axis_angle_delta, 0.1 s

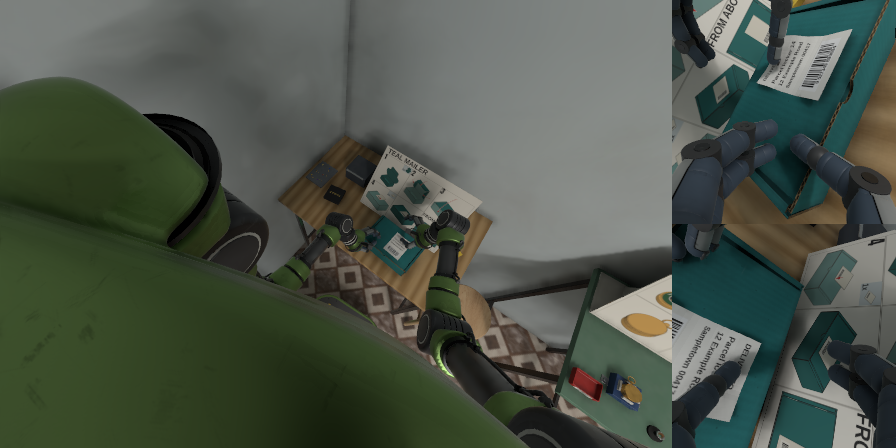R 550 -18 116, 34 54 -77, 82 23 52, 75, tips 0 -47 146, 12 45 147, -12 46 147. L 452 75 94, 64 -48 -60, -75 -22 -62, 11, tips 0 14 145, 12 -14 147, -12 -14 146. Base. Camera 81 32 974, 35 22 -91, 53 -85 0

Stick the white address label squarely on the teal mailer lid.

right position: 0.0 0.1 -0.6; rotation: 0.15 -0.97 -0.20 0.9; gripper: 8.4; thumb: 0.0 -0.7 0.0; index: 0.0 0.0 0.0; middle: 0.0 0.0 0.0
left position: 0.1 0.0 -0.2; rotation: 0.78 0.48 0.40 0.2; gripper: 1.3; thumb: 0.0 0.2 0.1; index: 0.0 -0.1 0.0; middle: 0.0 0.0 0.0
base: 0.0 0.0 0.0
